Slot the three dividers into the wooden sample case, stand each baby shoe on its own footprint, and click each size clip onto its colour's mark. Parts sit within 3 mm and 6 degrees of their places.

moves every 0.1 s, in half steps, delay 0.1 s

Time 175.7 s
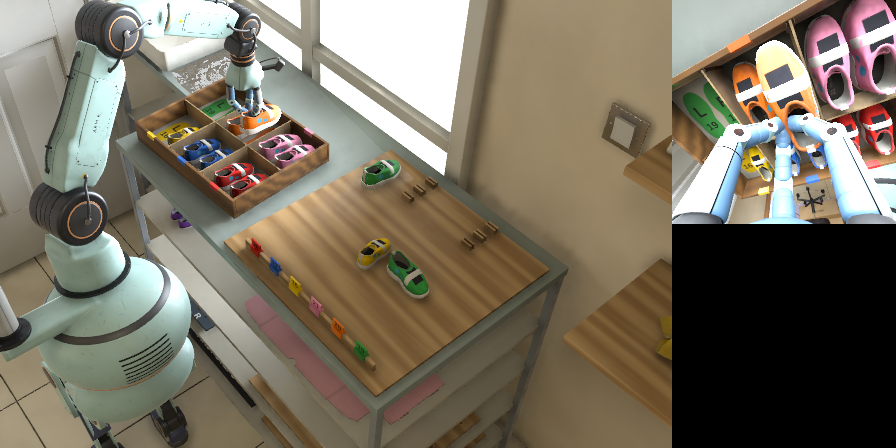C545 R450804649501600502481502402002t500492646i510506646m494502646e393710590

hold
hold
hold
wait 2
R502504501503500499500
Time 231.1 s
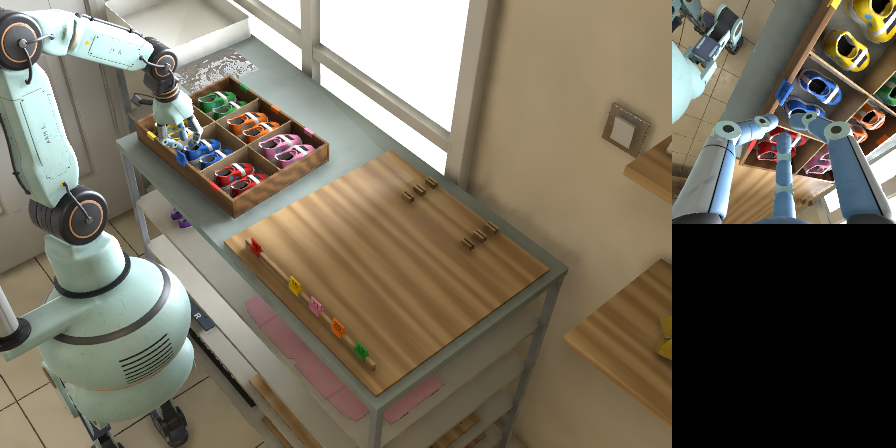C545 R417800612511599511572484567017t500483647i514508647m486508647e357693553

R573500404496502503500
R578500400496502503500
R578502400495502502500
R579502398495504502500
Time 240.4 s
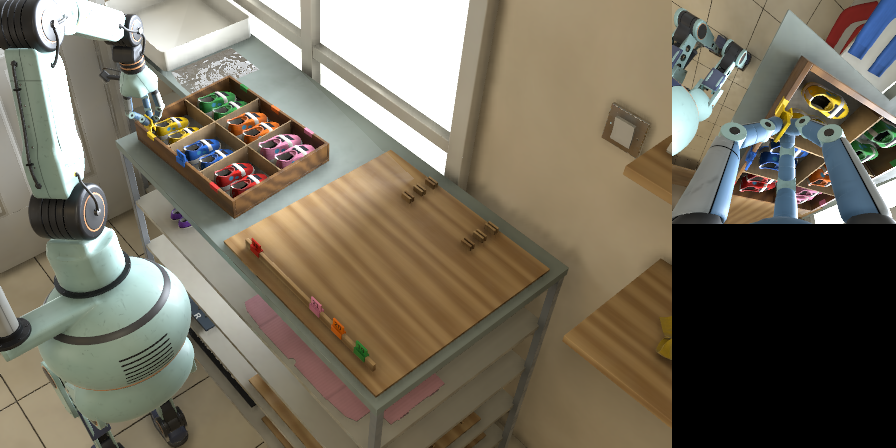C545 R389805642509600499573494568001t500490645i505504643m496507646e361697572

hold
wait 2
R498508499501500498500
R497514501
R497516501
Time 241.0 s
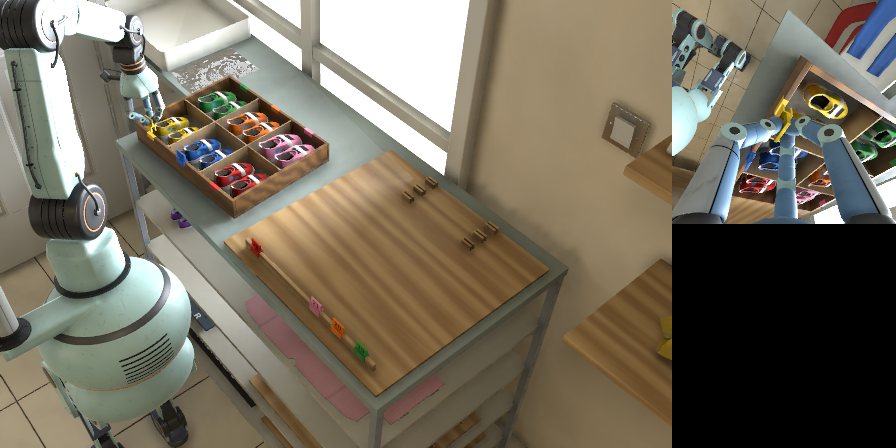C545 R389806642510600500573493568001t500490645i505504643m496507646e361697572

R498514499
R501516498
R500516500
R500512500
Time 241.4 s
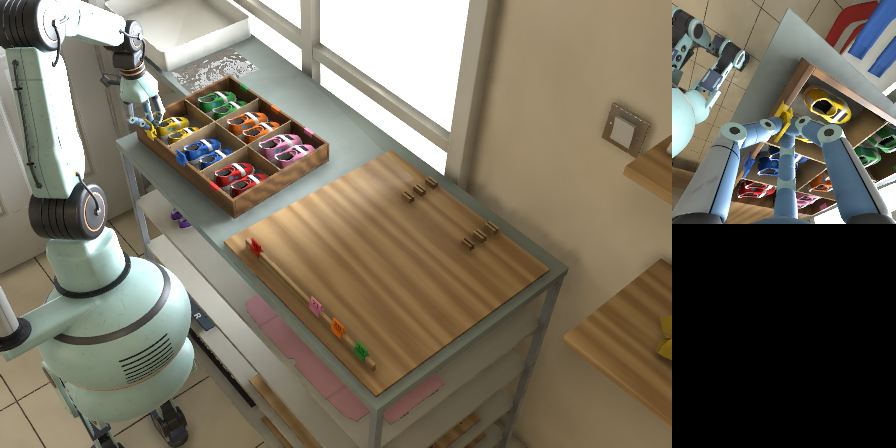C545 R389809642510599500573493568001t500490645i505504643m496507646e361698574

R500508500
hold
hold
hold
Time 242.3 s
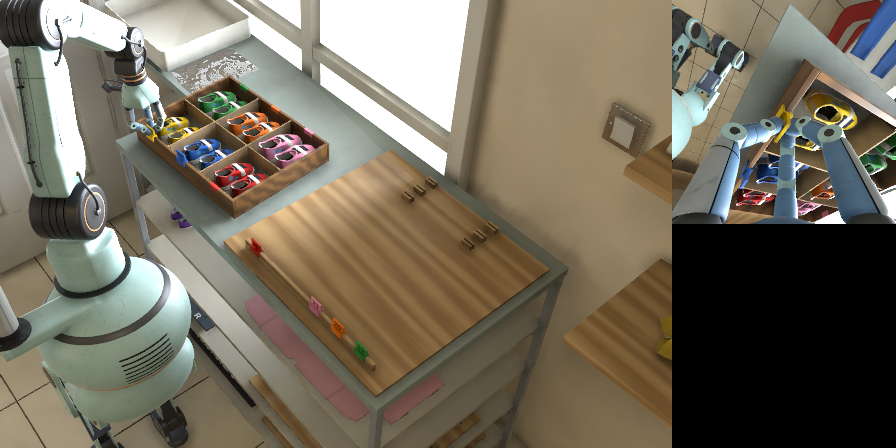C545 R389813642510599500573493568001t500490645i505504643m496508646e362699576

R500520500500500500500i475484478
hold
hold
R499512502
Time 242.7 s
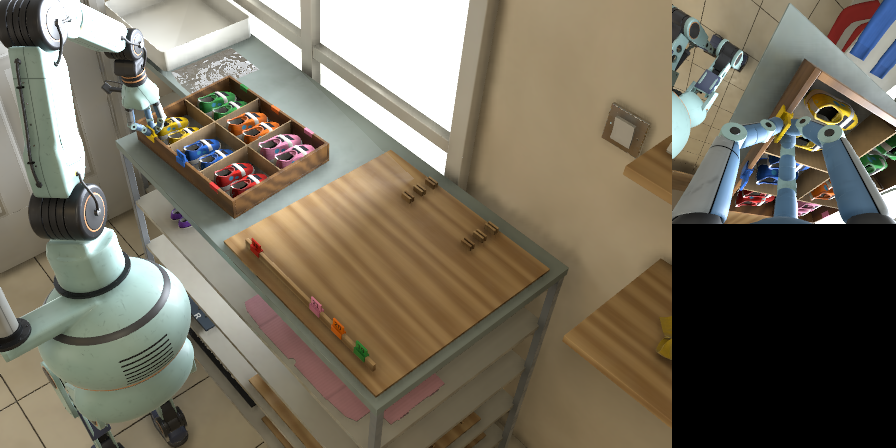C545 R389814642510599500573492568001t500491645i505504643m496508646e362699576

R499506502
R499502502
R499498502
hold
hold
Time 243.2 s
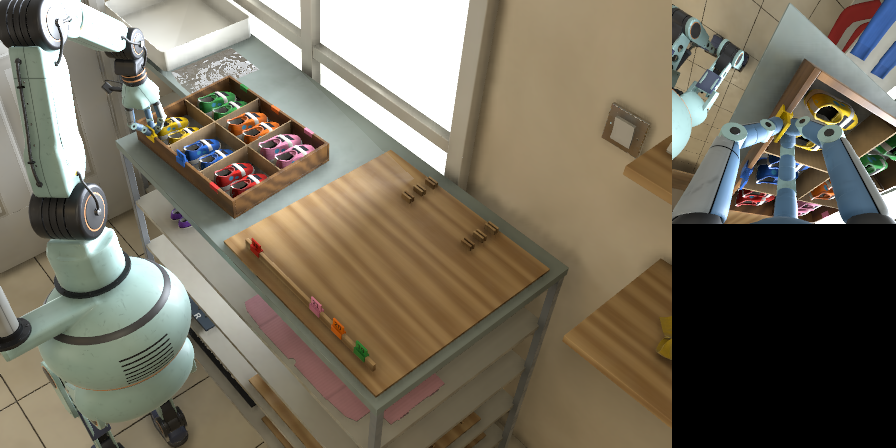C545 R389814642510599500573493568001t500490645i505504644m496508646e362699576

Rt500518489i480488485m522482480
Rt500513493i487491491m515486487
R498494499t500509495i491494494m511488490
R498490499t500507497i494495497m508490493
R498490499t500506497i496496497m506491494
R498488499t500505498i497497499m505492496
Rt500504498i498497499m504495497
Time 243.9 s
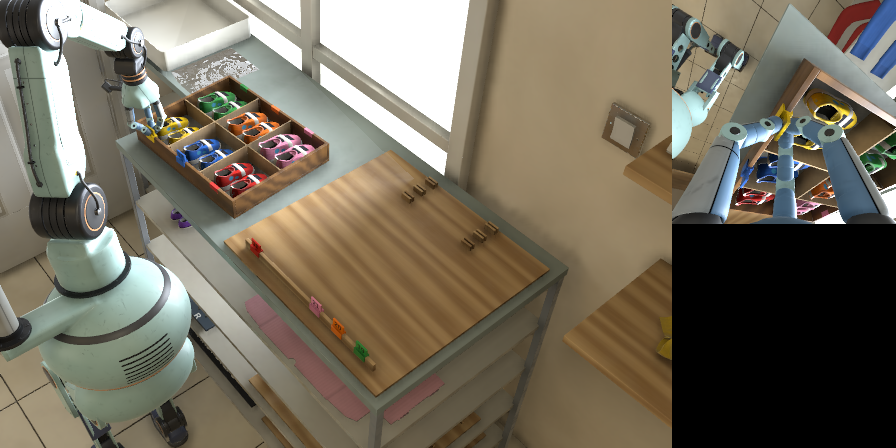C545 R389813642510599500573493568002t500489646i506505645m495505646e362699576

Ri498498499m503496497
Rt500503499i498498499m503496498
Ri499498499m502496498
Rm502497498
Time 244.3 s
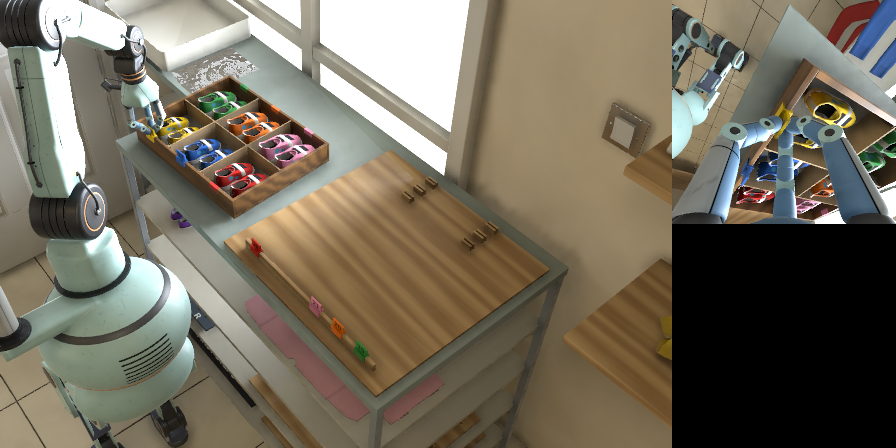C545 R389812642510599500573493568003t500489647i507506646m494506647e361699575

hold
Rt500502499i499499499m501498499
Rt500501500i500499500m501499500
Rt500499500i501500500m499500500
R500498500t500497500i503501500m497501500
Rt500495500i505502500m495502500
Rt500495500i507503500m492503500
Rt500497500i505502501
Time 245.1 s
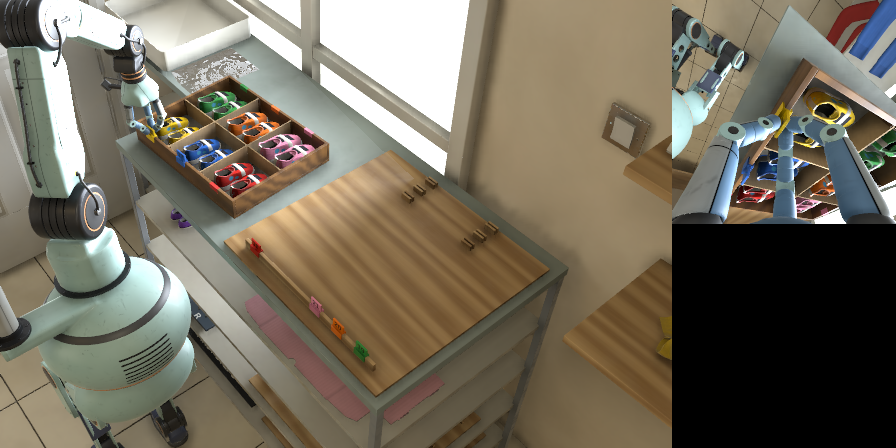C545 R389812642510599500573493568009t500486647i510507646m492507647e361699575

Rm496501500
hold
R500492500
R500482500i500499500m500499500
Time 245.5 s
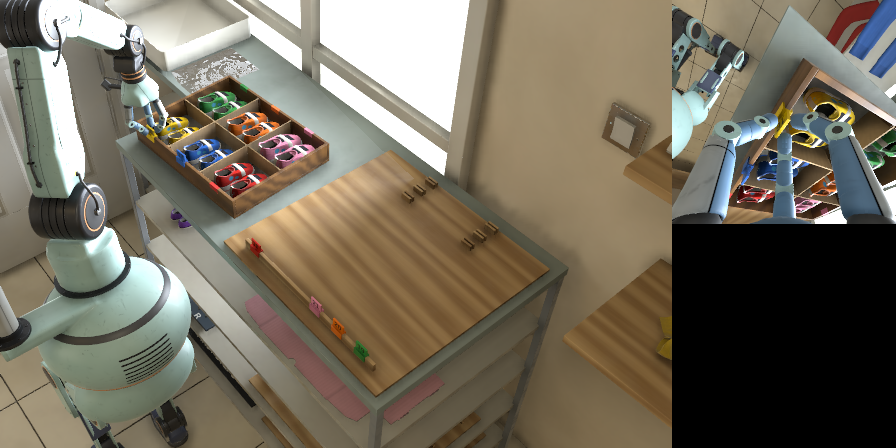C545 R389812642510599500573493568018t500483647i515509647m486509647e361699575

R500468500
R501458498
R510458489
R521462475
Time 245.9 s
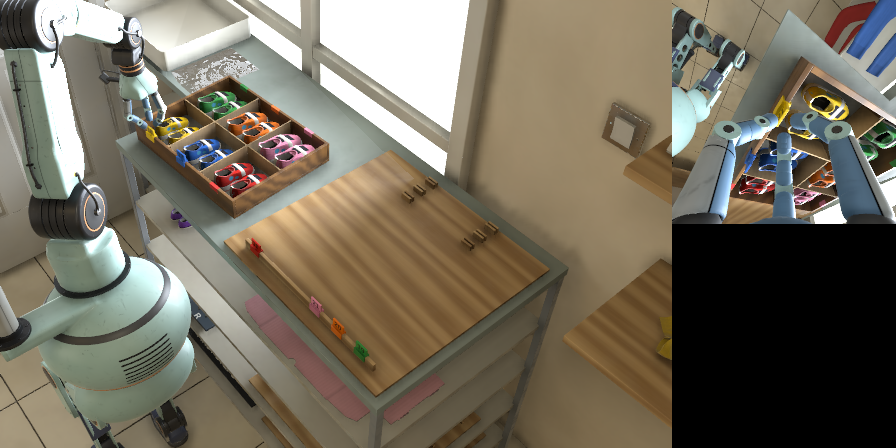C545 R389805642510599500573492568018t500483647i515508647m486508647e361697571

R538478454499500502500
R553494432501502503500
R566500419501502503500
R573500409499502502500
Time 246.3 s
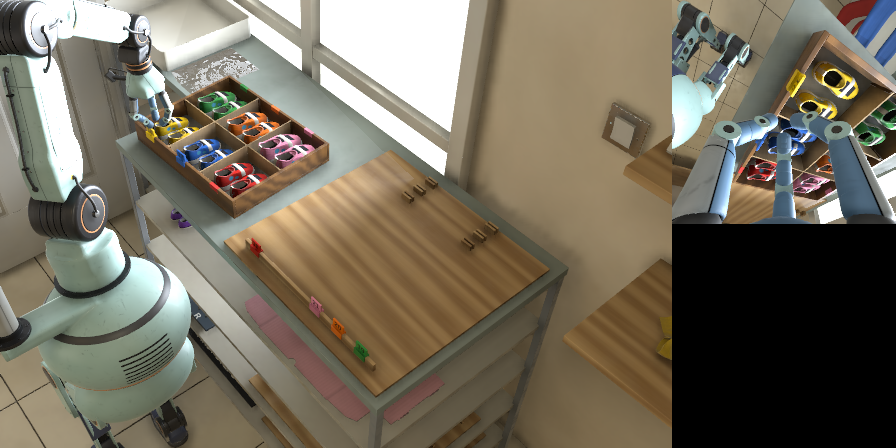C545 R397800632509600501574493567018t500483647i515508647m486508647e360694563

R577500406499502502500
R579500403499502502500
R579500403497502501500
R578500404497502501500
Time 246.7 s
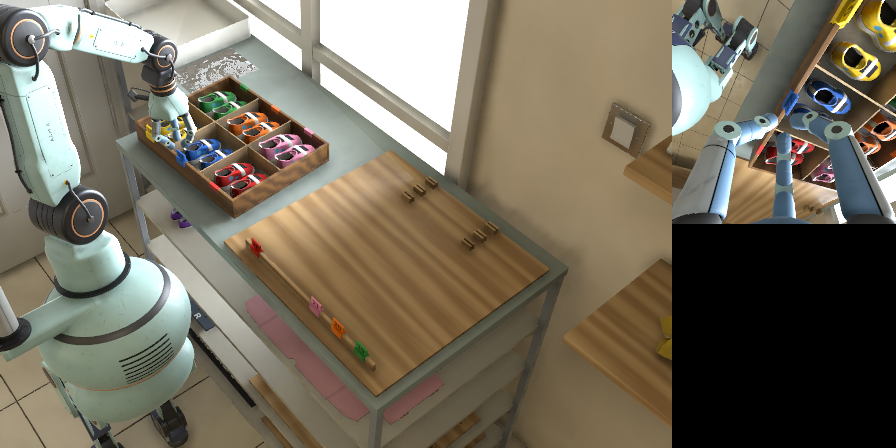C545 R413800612506600501575494566018t500483647i515508647m486508647e359693556

R579500405497502501500
R579502403497502501500
R579502403497502501500
R580500403497502501500
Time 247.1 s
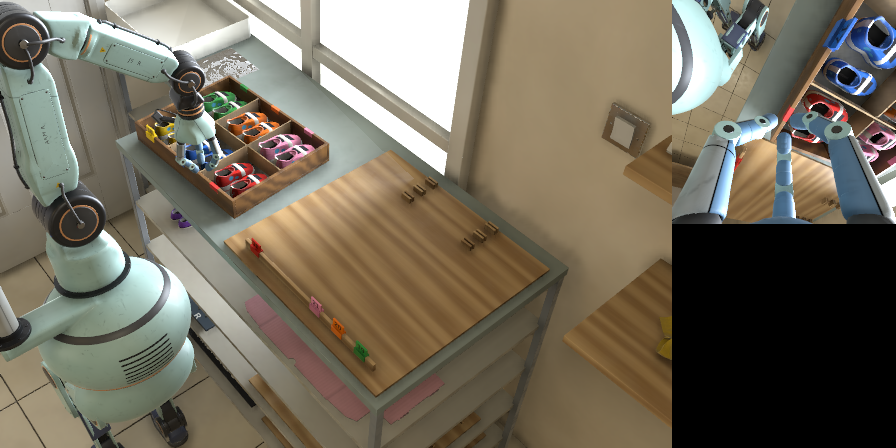C545 R430800590504600501576496565018t500483647i515508647m486508647e361693556

R579502405497502501500
R580508403497502501500
R580520403497502501500
R580530403497502501500
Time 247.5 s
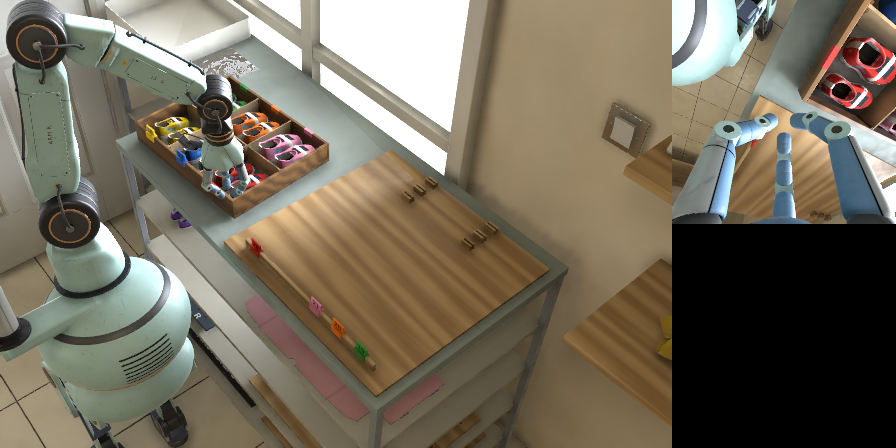C545 R447801569502600501577498564018t500483647i515508647m486508647e372693557

R570532416
R556530430497500501500
R541526449
R529522467
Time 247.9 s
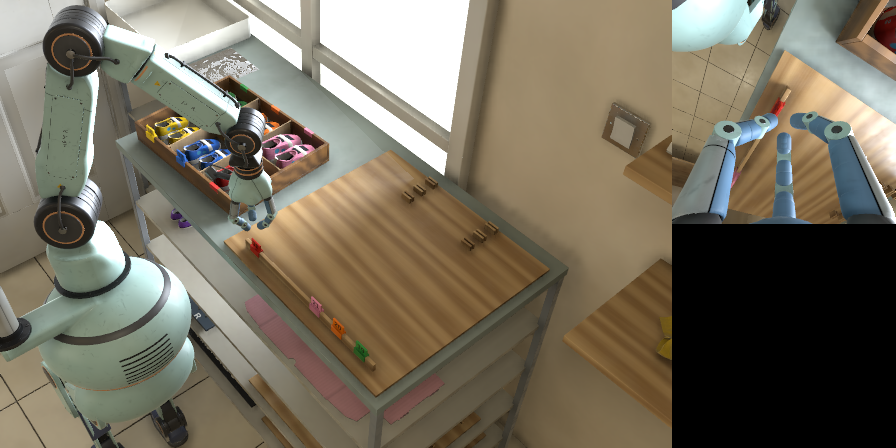C545 R461807550500600501577500564018t500483647i515508647m486508647e390695554

R515514483
R506506492
hold
hold
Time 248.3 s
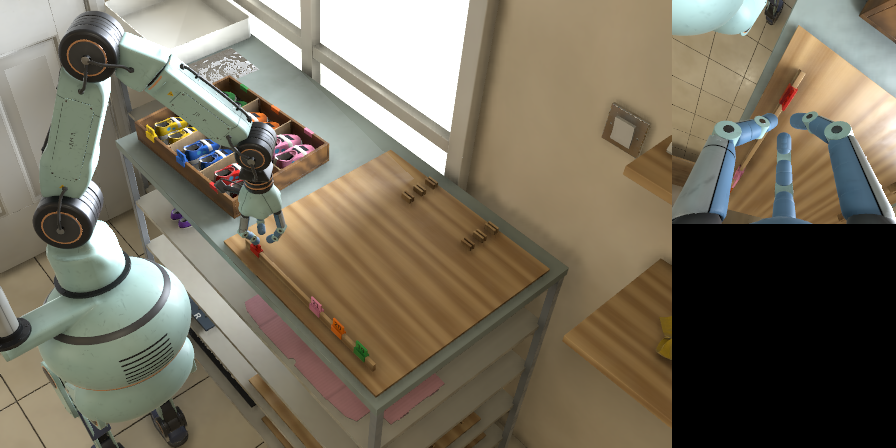C545 R465810545500600500577500564018t500483647i515508647m486508647e395696553

hold
hold
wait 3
R493510510500502500500
R487518518
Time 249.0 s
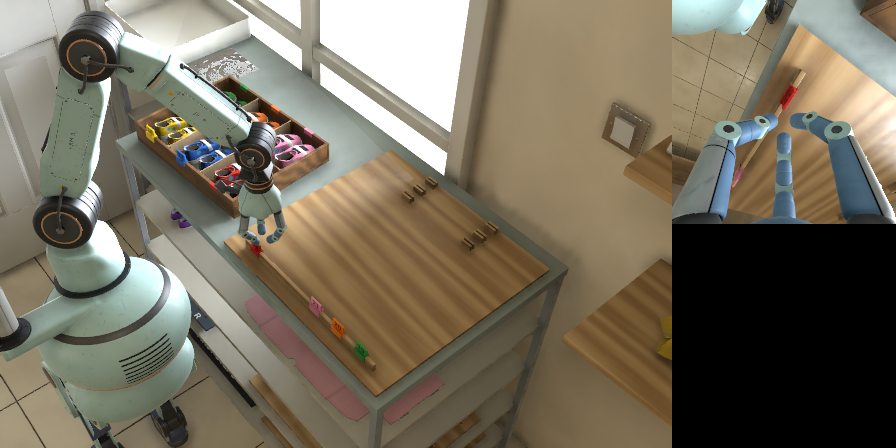C545 R465810545500600500577500564018t500483647i515508647m486508647e395696553

R484522519
R486524515501500503500
R493530510
R498534504
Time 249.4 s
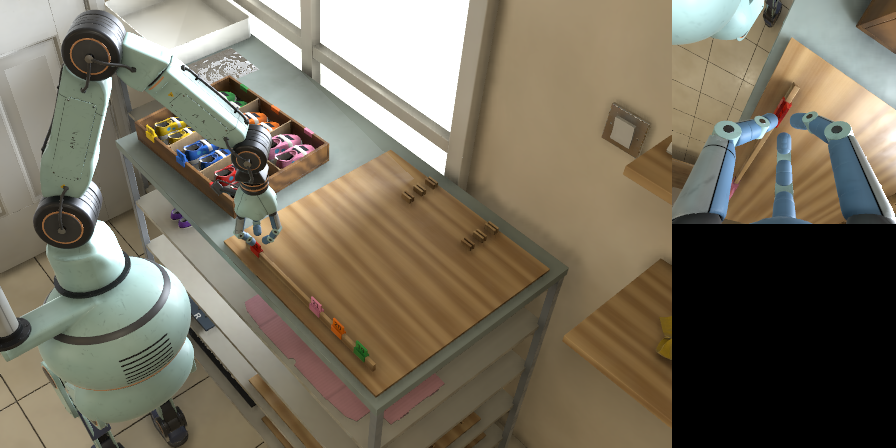C545 R462816549499600500578500563018t500483647i515508647m486508647e396697554

R500528500
R498518499
R500510500501502498500
hold
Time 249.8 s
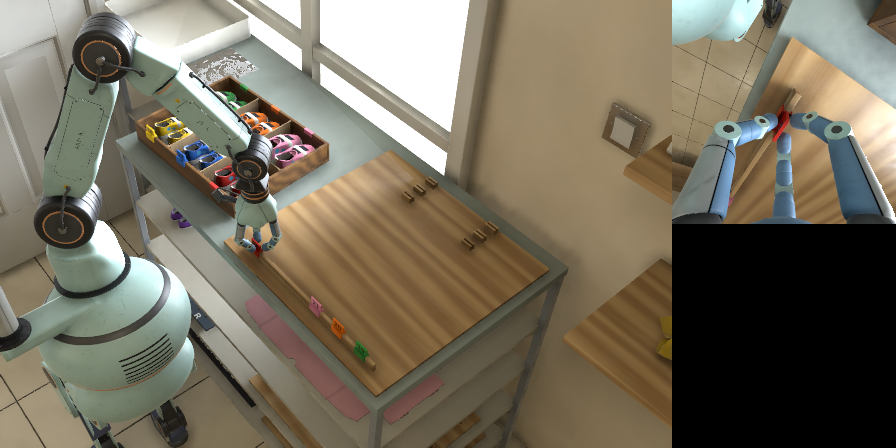C545 R462821550499600500578500563018t500483647i515508647m486508647e400698555

R500500500500500500500
hold
Rt500501500i495497500m505497500
hold
Ri495497500
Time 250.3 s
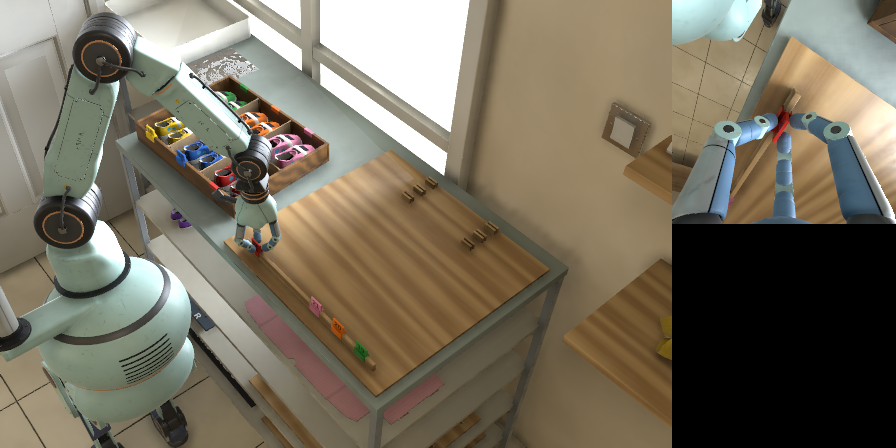C545 R462821550500600500578500563016t500483647i513507647m487508647e400698555

Ri494497499m506497499
Ri494497499m506496499
Ri494496499
Ri494496499m505496499
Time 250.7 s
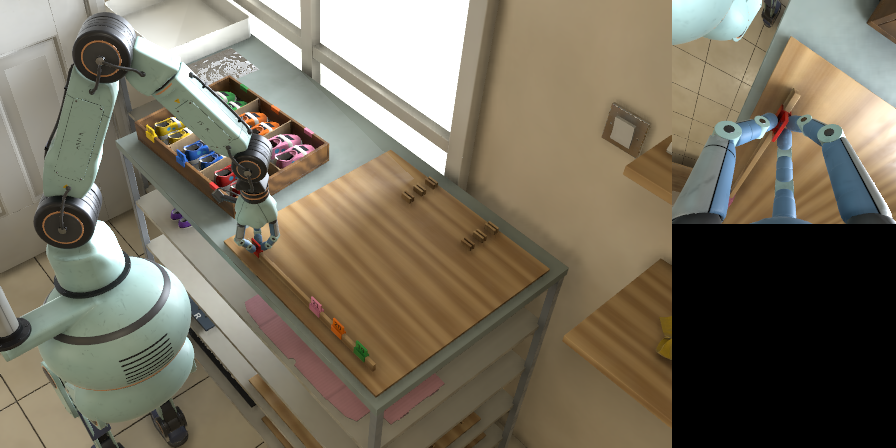C545 R462821550500600500578500563009t500483647i509506647m491506648e400698555

Rt500508497i492495495m508495495
hold
R499498497t500509497i492495495m508494495
R499492497t500508497i492494495m509494495
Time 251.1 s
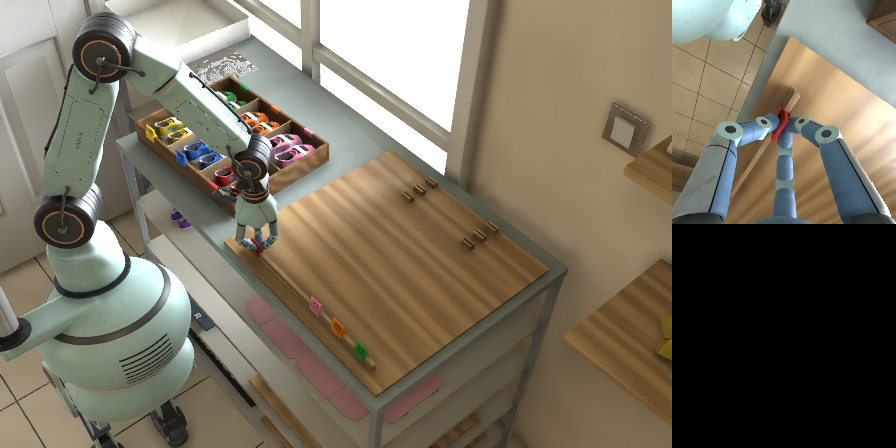C545 R462821550500600500578500563005t500485647i506505647m494505647e400698555

R500482500t500508497i491493494m509493494
R499470502t500508496i489492493m511492493
R500458500t500509495i488491492m512491492
R500448500t500510495i487491491
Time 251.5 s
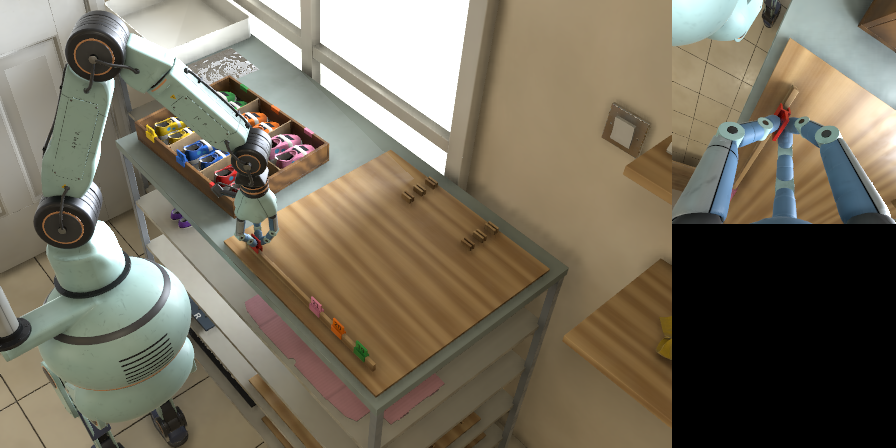C545 R462816550500600500578500563002t500487646i506504647m494505647e397697555

R500452500t500510495i486491491m513491491
R500462500t500511495i485491490m514490490
R500480500t500512494i485490489m515490489
Ri484489488m516489488
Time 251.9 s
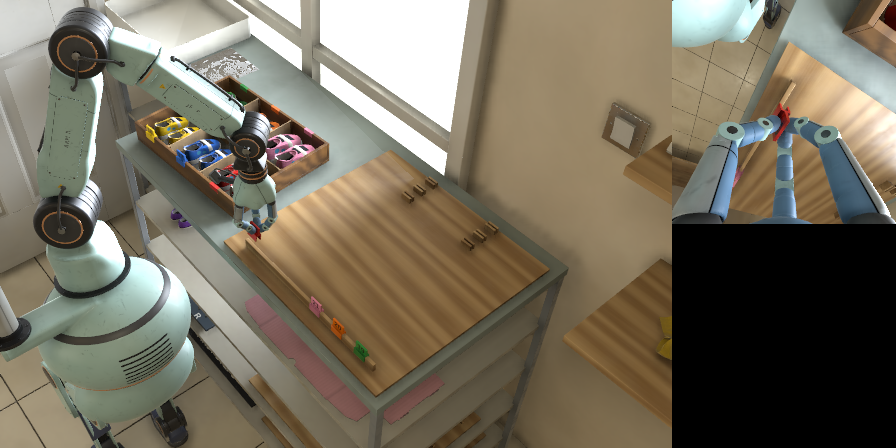C545 R462806550500600500578500563002t500487646i505504647m494504647e391695554

Rt500513493i483489487m517489487
R500500500t500514493i482488487m518488487
R499496502t500515492i481488486m519488486
R492482512501500498500t500516492i480487485m520487485
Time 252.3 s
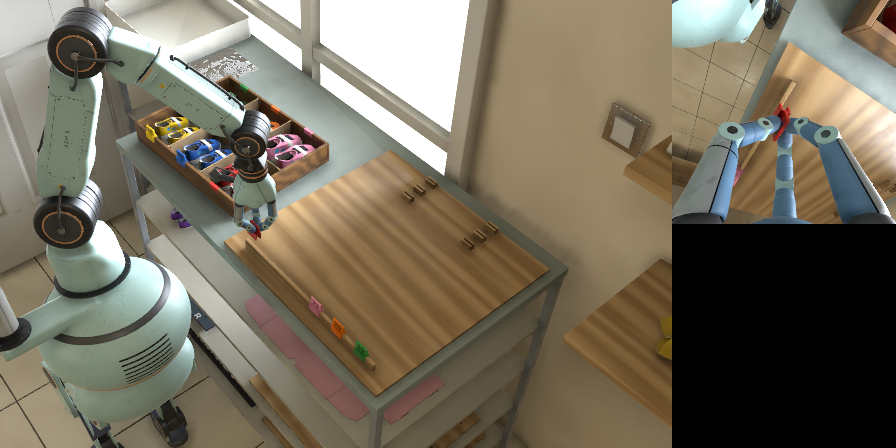C545 R462806550500600500578500563001t500487646i505504646m495504646e390695554

R482470527501498498500t500516491i479487484m521487484
R469478550502496496500t500517490i479488483m522486482
R457494570504496495500t500518490i478487482m523486482
R445500586507496495500t500518489i477487481m524485480
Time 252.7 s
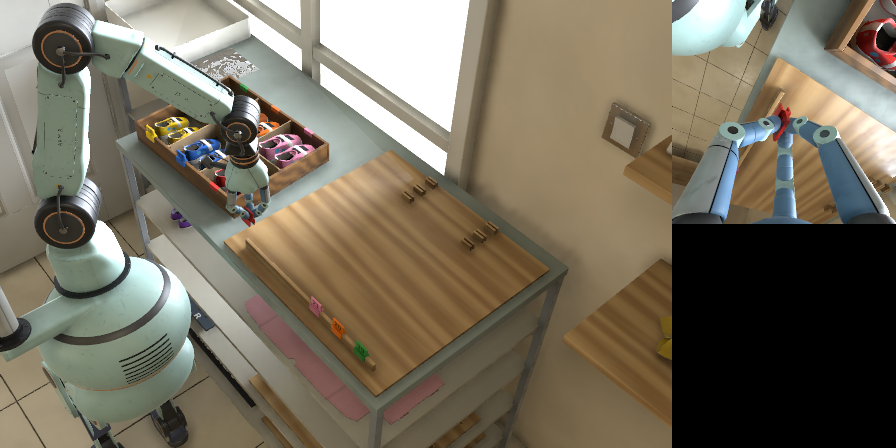C545 R457802558502600501577498564001t500488646i505503646m495505646e384694555

R438500596506496492500t500519489i476486481
R436500600506494492500t500520488i475486479m525484478
R438500596508494493500i475485478m526483477
R444504588507496495500t500521487i474485477m527483476
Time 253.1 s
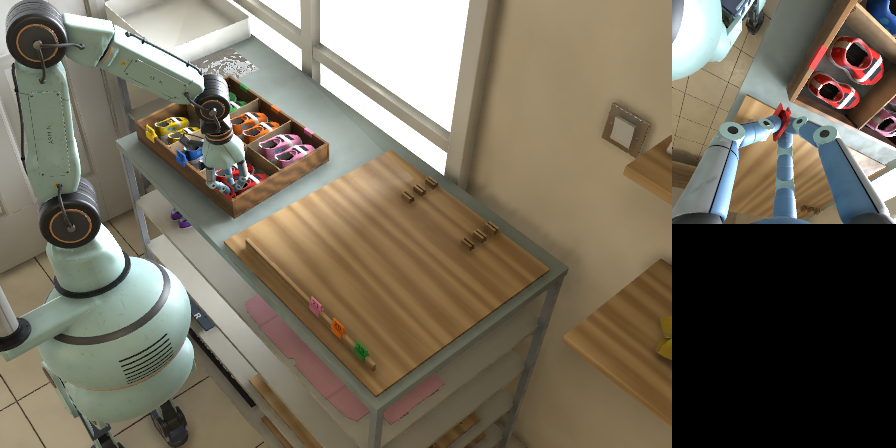C545 R444802579508600505574490567000t500488646i505503646m495505646e370693557

R454508571506496496500t500522486i473485476m528482475
R467514553505496498500t500523485i472484475m529482474
R481514535504498497500i472484474m529481473
R489512519t500524484i471483473m530481472
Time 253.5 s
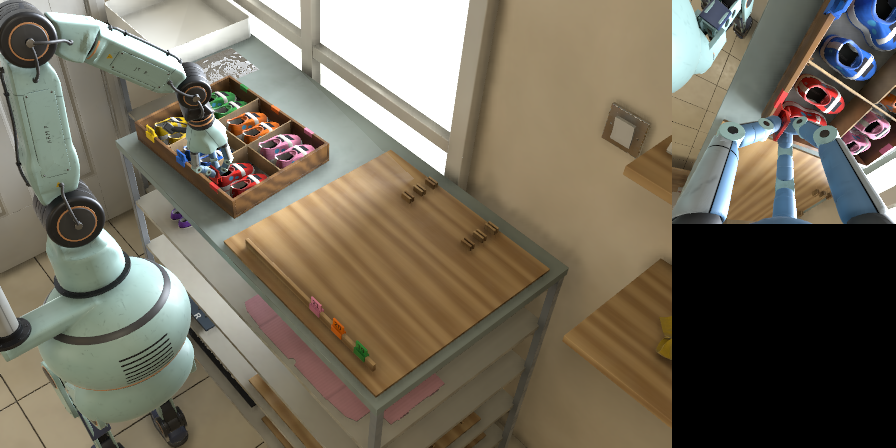C545 R436804592511599508572486568000t500488646i505503646m495505646e364693557

R494506508
hold
hold
R500502500
hold
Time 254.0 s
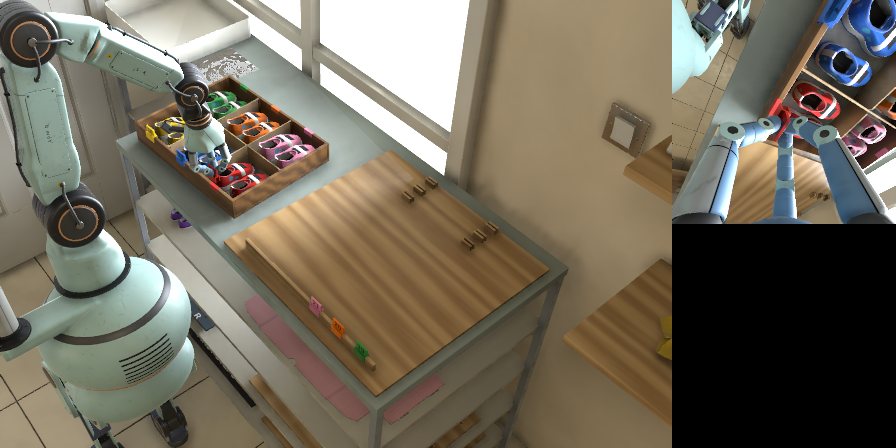C545 R435805595512599509572485568000t500488646i504502646m495505646e364693558

R500500500
hold
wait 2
R499506497503500499500
R500514496
